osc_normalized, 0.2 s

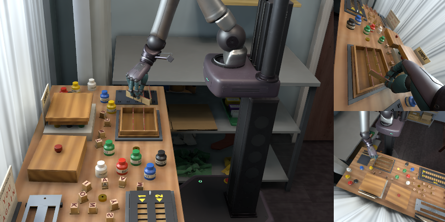R 430 13 893, 5 4 -100, 68 73 7, 0, tips 15 41 124, 24 54 125, 5 54 125, -10 42 56, -22 41 51. Base. Camera 465 1538 1693, -9 -86 -50, -100 8 5

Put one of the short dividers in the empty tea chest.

[-0.005, 0.174, -0.005, -0.004, -0.001, 0.240, 1.00, 0.000, 0.000, 0.000, 0.000, 0.000, 0.000, 0.000, 0.000, 0.000, 0.000, 0.000, 0.000, 0.000, 0.000, 0.000, 0.000, 0.000, 0.000]
